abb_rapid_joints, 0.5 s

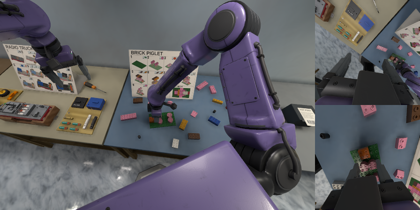R joints 125 11 23 114 -53 -33 3, 422 -147 56, 1 0 -100, 93 -36 0, 50. L joints 148 -3 14 79 18 -82 38, 561 146 340, 0 0 -100, 0 -100 0, 94. Torso joints 772. Base. Camera 115 -26 694, 50 -21 -84, -38 -92 0
T_ROB_R: MoveAbsJ [125.4,10.9,22.9,113.9,-53.1,-32.9,2.7], vmax, fine, tool0;
T_ROB_R: g_MoveTo 50.3;
T_ROB_L: MoveAbsJ [148.2,-2.7,13.6,79.0,18.5,-82.4,38.5], vmax, fine, tool0;
T_ROB_L: g_MoveTo 94.0;
Set_torso [771.7];
Set_base [0.0,0.0,0.0];

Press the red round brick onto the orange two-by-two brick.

T_ROB_R: MoveAbsJ [137.3,24.9,1.8,123.3,-53.3,-25.9,5.6], vmax, fine, tool0;
T_ROB_L: MoveAbsJ [148.2,-2.7,13.6,79.1,18.4,-82.2,38.4], vmax, fine, tool0;
Set_torso [772.6];
